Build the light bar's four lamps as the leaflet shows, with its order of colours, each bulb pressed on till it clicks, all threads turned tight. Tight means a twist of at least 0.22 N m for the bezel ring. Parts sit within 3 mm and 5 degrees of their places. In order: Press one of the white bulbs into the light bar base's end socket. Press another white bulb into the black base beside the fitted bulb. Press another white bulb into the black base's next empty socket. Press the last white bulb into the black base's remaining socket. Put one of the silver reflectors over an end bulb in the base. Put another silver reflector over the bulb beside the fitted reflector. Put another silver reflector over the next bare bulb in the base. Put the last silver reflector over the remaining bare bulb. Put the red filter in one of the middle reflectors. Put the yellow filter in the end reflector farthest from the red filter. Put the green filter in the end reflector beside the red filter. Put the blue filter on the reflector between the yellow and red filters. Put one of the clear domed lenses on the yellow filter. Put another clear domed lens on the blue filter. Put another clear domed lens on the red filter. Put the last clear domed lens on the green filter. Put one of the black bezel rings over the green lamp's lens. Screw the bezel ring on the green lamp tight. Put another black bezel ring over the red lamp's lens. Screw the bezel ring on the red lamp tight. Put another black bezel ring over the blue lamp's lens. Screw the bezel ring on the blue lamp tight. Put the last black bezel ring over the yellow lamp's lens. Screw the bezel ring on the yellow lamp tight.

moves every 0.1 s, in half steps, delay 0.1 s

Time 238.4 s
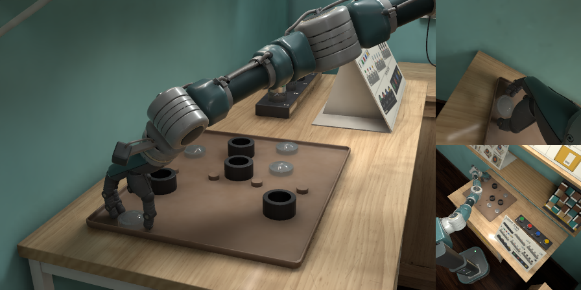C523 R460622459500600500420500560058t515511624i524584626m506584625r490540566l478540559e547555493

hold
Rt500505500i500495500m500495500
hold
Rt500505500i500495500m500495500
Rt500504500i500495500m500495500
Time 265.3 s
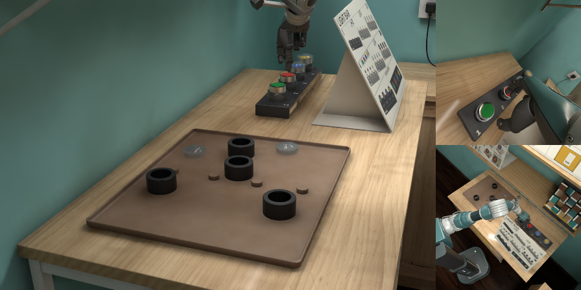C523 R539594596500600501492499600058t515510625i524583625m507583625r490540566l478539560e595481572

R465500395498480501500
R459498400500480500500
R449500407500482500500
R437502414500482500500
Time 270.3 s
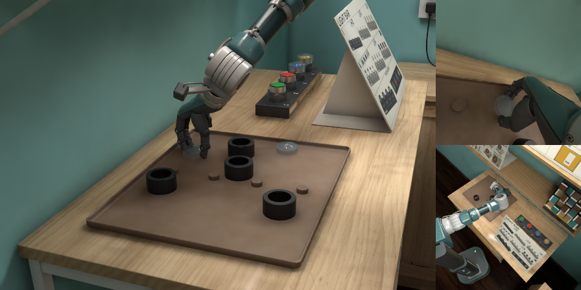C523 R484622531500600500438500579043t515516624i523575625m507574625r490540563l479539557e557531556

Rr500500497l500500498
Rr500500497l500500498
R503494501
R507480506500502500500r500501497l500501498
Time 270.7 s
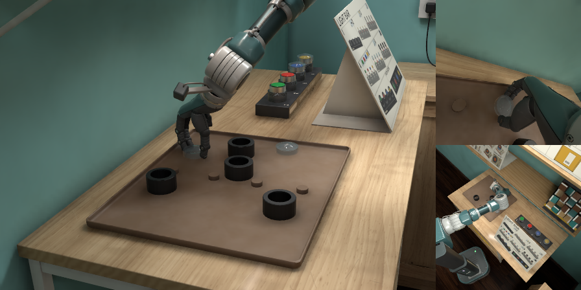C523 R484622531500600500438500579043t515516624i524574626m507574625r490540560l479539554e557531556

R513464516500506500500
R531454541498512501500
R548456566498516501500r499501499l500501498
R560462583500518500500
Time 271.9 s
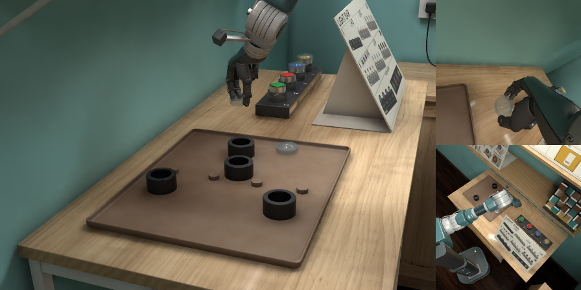C523 R514605575499600500466500594043t515516624i524574626m507573625r490542556l478541551e576491566

R564478592500520500500
R566480591502520499500
R566480591502518499500
R566480591500518500500
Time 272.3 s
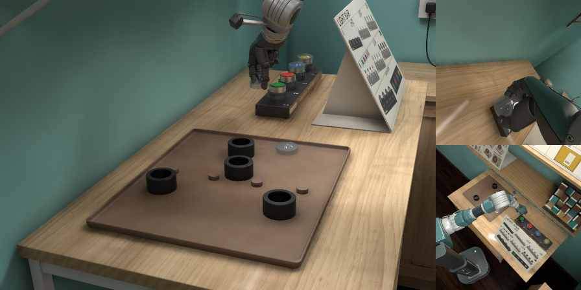C523 R527601594500600500479500598043t515516624i524574626m507573625r490542556l478541551e583484567

R566482591500518500500
R563490590502518499500
R560498583501518497500
R544512562499514498500
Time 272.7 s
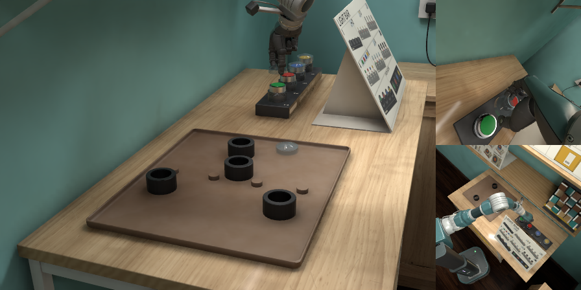C523 R540598614500600500492500600043t515516624i524574626m507573625r490542556l478541551e588482569

R529520536500510500500
R513516514502506499500
R505504502
hold
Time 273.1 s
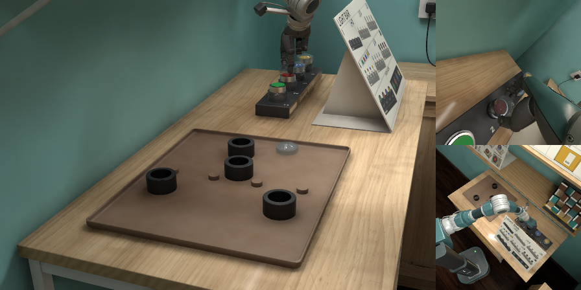C523 R545601622500600500498500600043t515516624i524574626m507573625r490542556l478541551e587485570

hold
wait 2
R500500496
R499502494
hold
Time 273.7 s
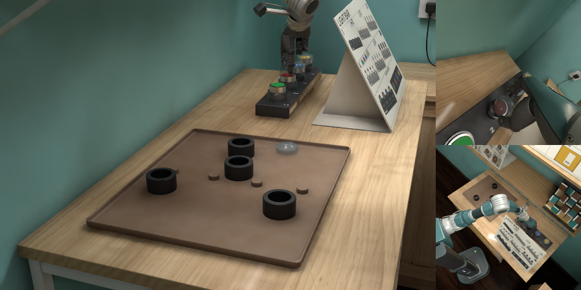C523 R545601621500600500499500600043t515516624i524574626m507573625r490542556l478541551e587485570

hold
R501498497
hold
R498500494505500496500
R493504490516500487500
R493508488520500480500
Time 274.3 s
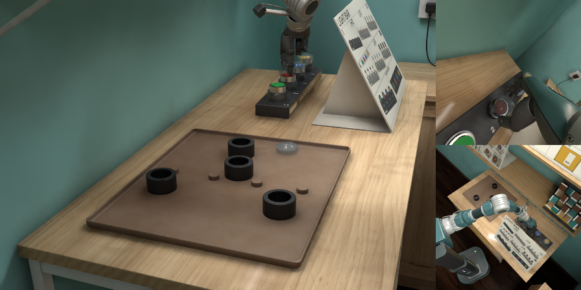C523 R545602621503600502498498600043t515516624i524574626m507573625r490542556l478541551e584486569

R493508490518500481500
R498506494512500488500
R504502498
R508498503
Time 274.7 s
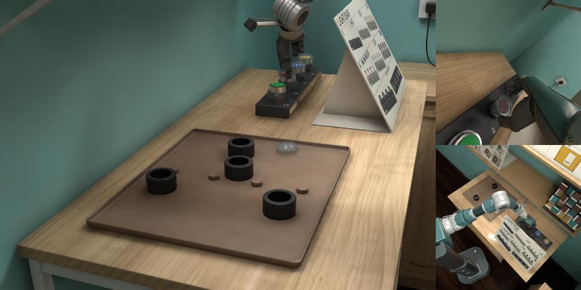C523 R544603620514598513498487599043t515516624i524574626m507573625r490542556l478541551e579489567

R508498503
R505500502495500504500
R505504502490500511500
R505506502485500515500
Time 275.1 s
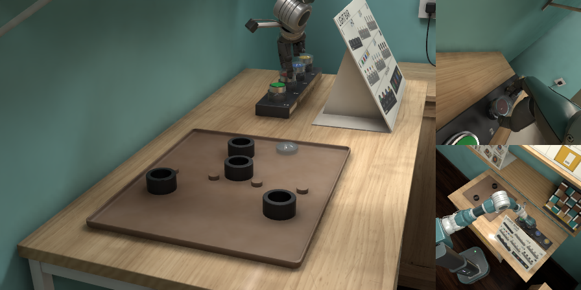C523 R545604621512599511498489599043t515516624i524574626m507573625r490542556l478541551e580488568

R505508502482500519500
R504506500485500515500
R502504499491500510500
R501502497
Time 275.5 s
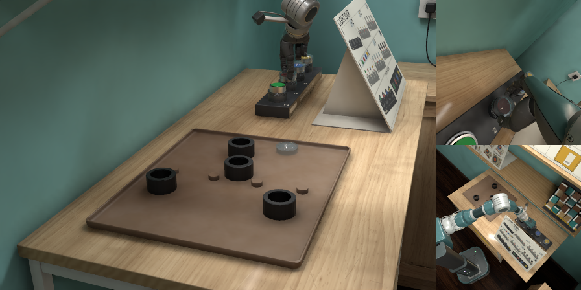C523 R545605621500600500498500600043t515516624i524574626m507573625r490542556l478541551e584488570

R500502496500500500500
hold
hold
R501500497
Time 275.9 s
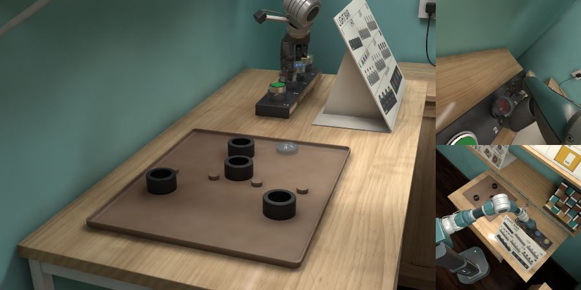C523 R545606621500600500498500600043t515516625i524574626m507573625r490542556l478541551e584488570

Rt500508499i500496499m500496499
Rt500501500i500500501m500499500
Rt500499500i500501500m500501500
Rt500499500i500502500m500502500
Rt500498500i500502500m500502500
Rt500498500i500503500m500503500
Rt500494500i500507500m500508500r500500503l500500502
Rt500497500r500499504l500499503
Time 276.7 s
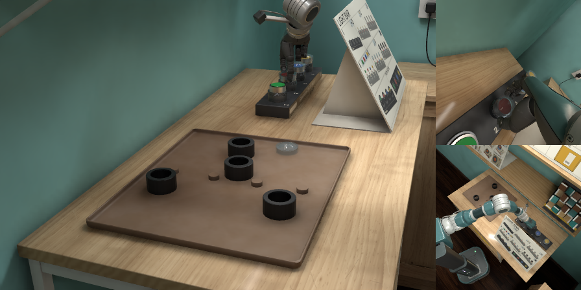C523 R545606621500600500498500600053t515511625i524579626m507579626r490542557l478541551e584488570

Rr500497505l501498506
Rr500499506l500499504
Rl500500503
Rr500501503l500500502
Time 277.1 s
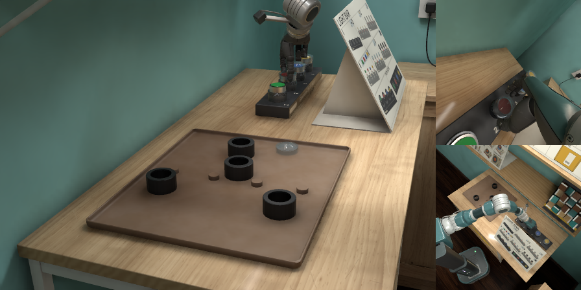C523 R545606621500600500498500600059t515510625i524583626m507583625r490540564l478540557e584488570

Rt500501500r500500502
Rl501500502
hold
R500488496r500500501
R500470496l500499501
R493456479500494500500
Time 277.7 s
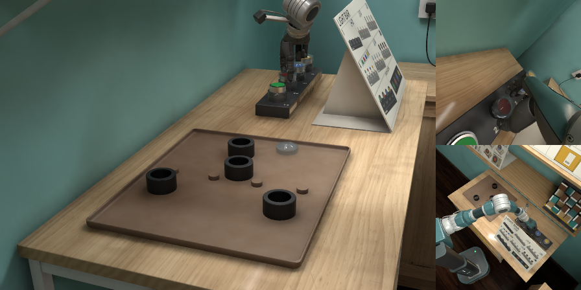C523 R544604621500600500498500600058t515510625i524583626m507583625r490540566l479540559e585486570

R480452454500484500500
R467458429500478500500
R455470411500478500500e504482489
R448484400500478500500
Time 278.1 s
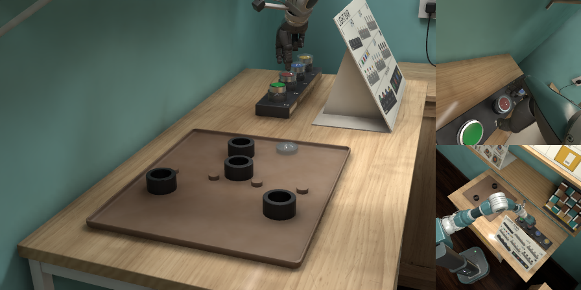C523 R540595611500600500487500599058t515510625i524583626m507583625r490540566l479539560e588479566

R447492399500478500500
R447496399500478500500
R449496398500476500500
R460498398500476500500
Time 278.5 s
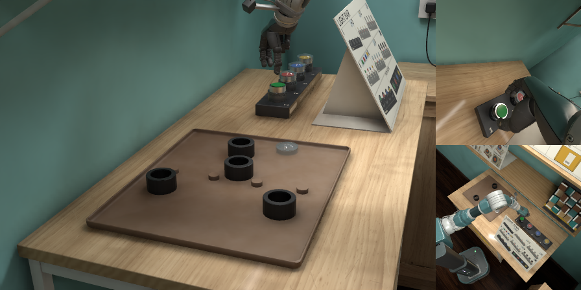C523 R528594590500600500472500596058t515510625i524583626m507583625r490540566l479539560e586479564

R479500396501478502500
R501504393499478503500
R518506392498478501500
R527510392498478501500
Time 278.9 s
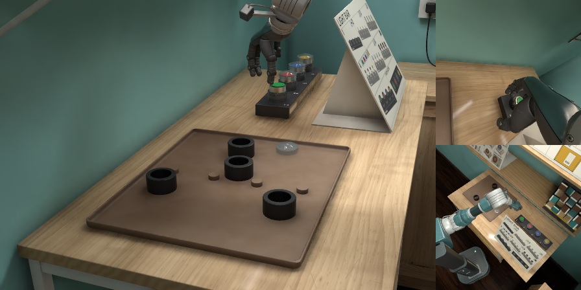C523 R525594569500600500456500590058t515510625i524583626m507583625r490540566l479539560e583479563

R529516391500478500500
R530528393500476500500
R528538398500476500500
R526552408498478501500
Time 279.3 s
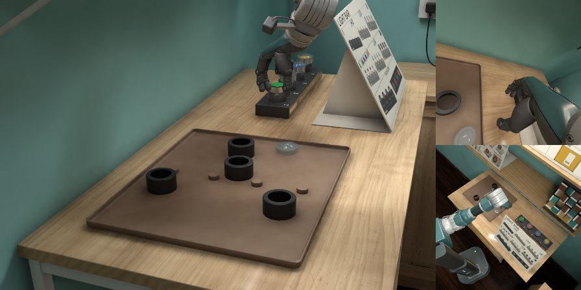C523 R531598547500600501442499581058t515510625i524583626m507583625r490540566l479539560e577485563

R519568424498478501500
R514572448498480501500
R510562472500484500500
R506540489500490500500
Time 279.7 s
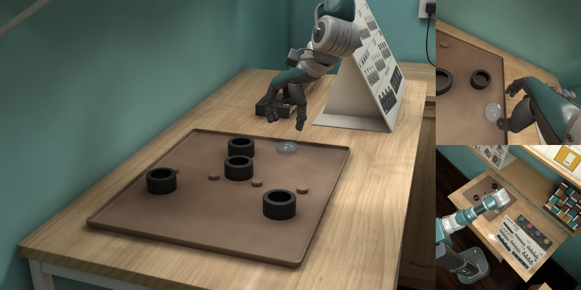C523 R534612533500600500431500572058t515510625i524583626m507583625r490540566l479539560e568500563

R505518496
hold
R503498501
hold
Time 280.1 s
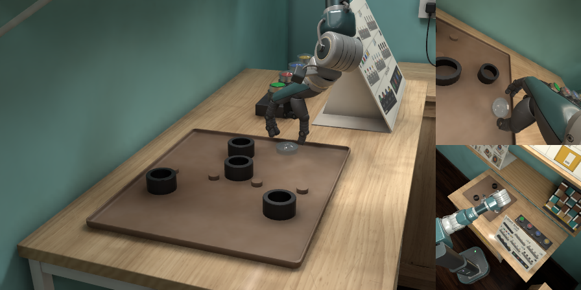C523 R535616532500600500428500570058t515510625i524583626m507583625r490540566l479539560e567502563

hold
hold
R501498502
hold
hold
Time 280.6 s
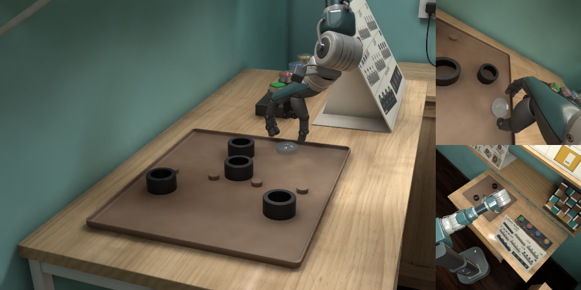C523 R535616533500600500429500570058t515510625i524583626m507583625r490540566l479539560e567501563

hold
R502506499
R502514499
R502522499
R502526499
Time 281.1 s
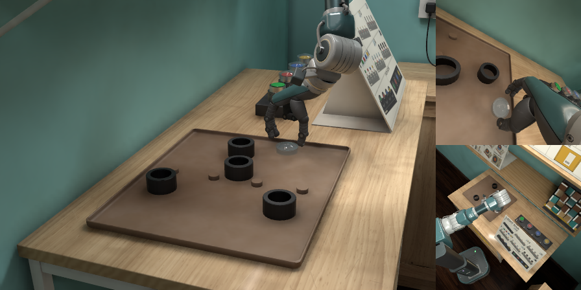C523 R534618533500600500429500570058t515510625i524583626m507583625r490540566l479539560e566504562

R502524499
R502518499
hold
hold
